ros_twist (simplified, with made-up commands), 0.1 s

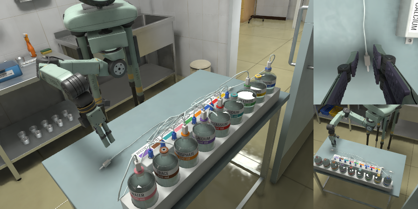R 731 -136 99, 7 19 -98, 87 47 15, 26. Base. Camera 1464 -99 666, -82 21 -53, 31 94 -12

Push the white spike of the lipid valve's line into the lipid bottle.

twist: {linear: {x: 0.052, y: -0.024, z: -0.066}, angular: {x: -0.52, y: 0.07, z: 0.16}}
gripper: {position: 0.026}
cmd_vel: {linear: {x: 0.000, y: 0.000}, angular: {z: 0.00}}
